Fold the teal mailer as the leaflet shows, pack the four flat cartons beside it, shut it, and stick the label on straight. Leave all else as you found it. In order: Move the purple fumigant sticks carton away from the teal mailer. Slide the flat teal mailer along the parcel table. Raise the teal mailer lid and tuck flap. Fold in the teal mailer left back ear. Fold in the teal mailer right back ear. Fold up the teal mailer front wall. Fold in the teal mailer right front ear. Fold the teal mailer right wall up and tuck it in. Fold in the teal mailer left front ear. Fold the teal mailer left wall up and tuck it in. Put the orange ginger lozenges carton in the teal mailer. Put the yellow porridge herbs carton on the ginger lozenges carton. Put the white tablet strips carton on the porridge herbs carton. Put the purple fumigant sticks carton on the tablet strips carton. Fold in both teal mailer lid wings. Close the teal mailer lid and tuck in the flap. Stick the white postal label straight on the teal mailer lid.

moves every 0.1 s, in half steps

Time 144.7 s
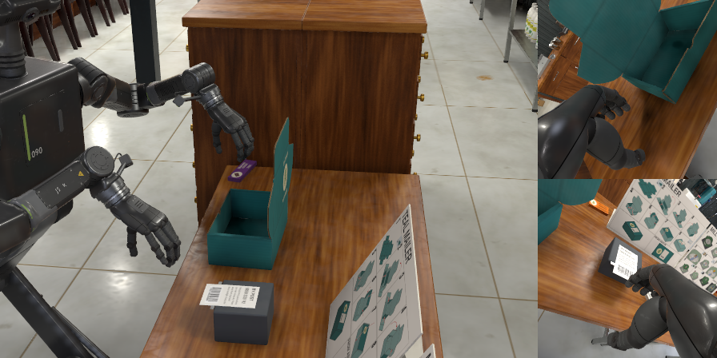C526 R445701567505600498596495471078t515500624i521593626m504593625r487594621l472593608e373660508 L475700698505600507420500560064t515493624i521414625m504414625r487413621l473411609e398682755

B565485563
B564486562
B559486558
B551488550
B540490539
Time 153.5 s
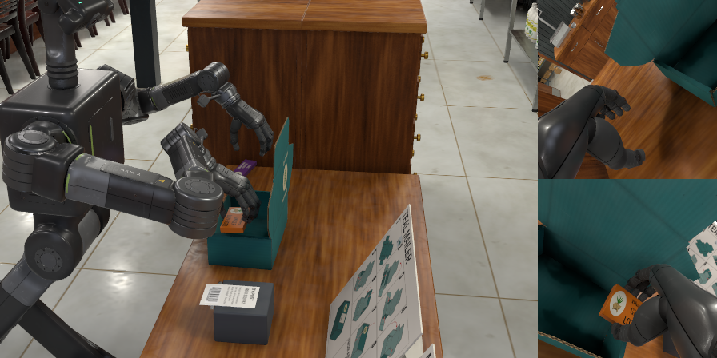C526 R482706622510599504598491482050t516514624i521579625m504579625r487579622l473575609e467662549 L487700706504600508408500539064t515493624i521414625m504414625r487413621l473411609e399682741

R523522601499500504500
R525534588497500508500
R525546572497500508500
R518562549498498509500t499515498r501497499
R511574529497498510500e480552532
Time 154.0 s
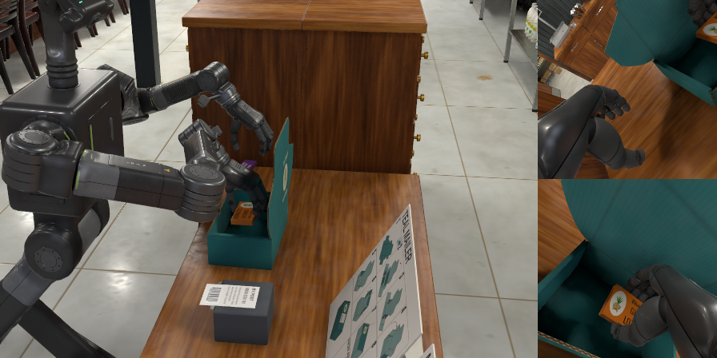C526 R487715645505600502598495482050t516514624i521579625m504579625r488579622l473575609e465667569 L487700706504600508408500539064t515493624i521414625m504414625r487413621l473411609e399682741

R505578509498500509500e474572518
R502574501498500506500e470572512
R501560498e472560506
R500544497499500502500e476548504
R500526497e483532502
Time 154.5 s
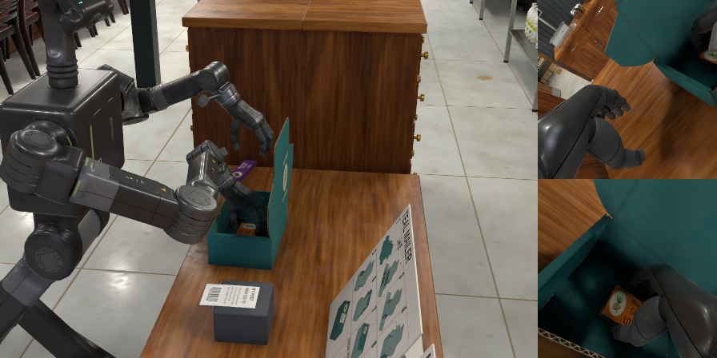C526 R488731646500600500598500482050t515514624i521579625m504579625r488579621l473575609e459681571 L487700706504600508408500539064t515493624i521414625m504414625r487413621l473411609e399682741

hold
hold
hold
R498500499
R498502499t499511499i500494500m501496500r500498500
Rt500504500i500498500m500499500r500499500
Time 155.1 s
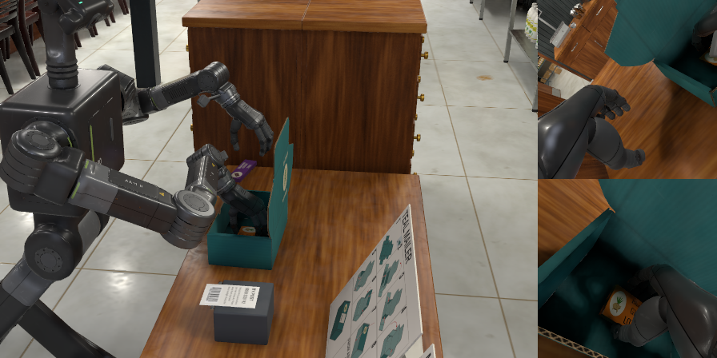C526 R488733646500600500598500482050t515514624i521579625m504579625r488579621l473575609e458683571 L487700706504600508408500539064t515493624i521414625m504414625r487413621l473411609e399682741

Rt500499500i500501500m500501500r500501500l500501500
R501498498t500499500i500502500r500501500l500502500
Rt500498500i500502500m500502500r500502500l500503500
Rt500498500i500502500m500503500r500503500l500503500
Rt500494500i500505500m500506500r500506500l500507500
Rt500494500i500506500m500507500r500508500l500510500
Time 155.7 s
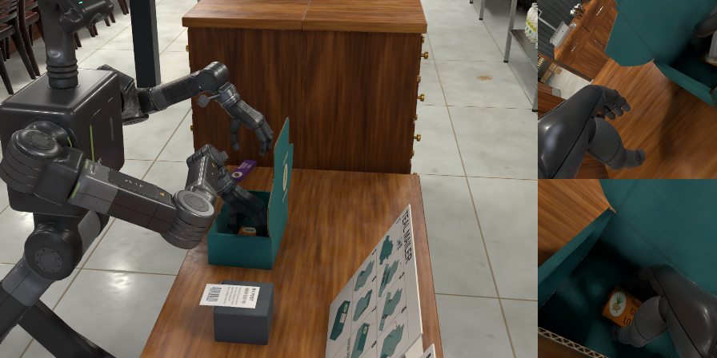C526 R488733646500600500598500482058t515510624i521583625m504583625r488583621l473580609e458683571 L487700706504600508408500539064t515493624i521414625m504414625r487413621l473411609e399682741

Ri500505500
Ri500503500
hold
Rl500501500
hold
Rl500502499
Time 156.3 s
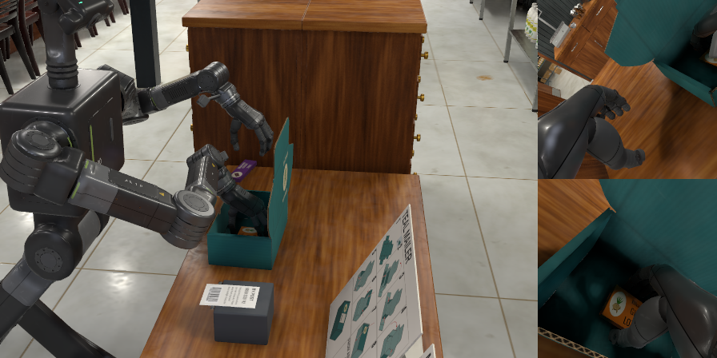C526 R488733646500600500598500482068t515505624i521588625m504588625r488589621l473589609e458683571 L487700706504600508408500539064t515493624i521414625m504414625r487413621l473411609e399682741

hold
hold
hold
Rr499500500
R501498498
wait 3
R496462489501498498500
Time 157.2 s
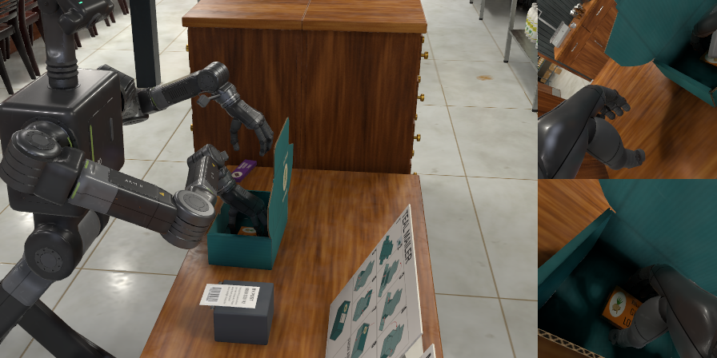C526 R488733646500600500598500482068t515505624i521588625m504588625r487589621l473587610e458683571 L487700706504600508408500539064t515493624i521414625m504414625r487413621l473411609e399682741

R492426481502498497500
R488400476504500495500
R485404471505500496500e525452474
R478412460505498496500e532434459
R474424442505496496500e532426439
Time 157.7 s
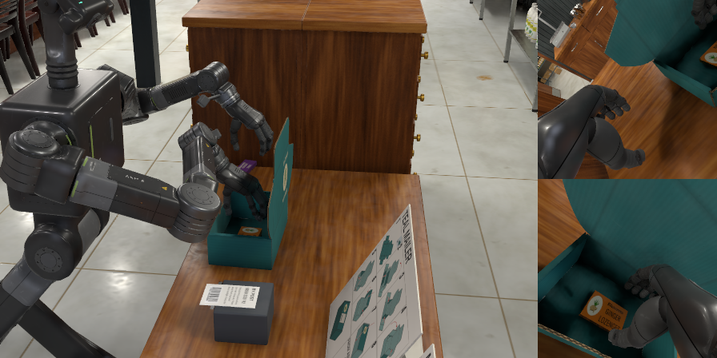C526 R485714641503600503599497483068t515505624i521588625m504588625r487589621l474587610e463674564 L487700706504600508408500539064t515493624i521414625m504414625r487413621l473411609e399682741

R467448419506490499500e519448414
R466470397505484504500l499504499e503474388
R468484384504480505500e491488369
R474490381501476506500t500498500i500503500m500503500r500503500l499505498e476490362
R479494380499470504500e462482357
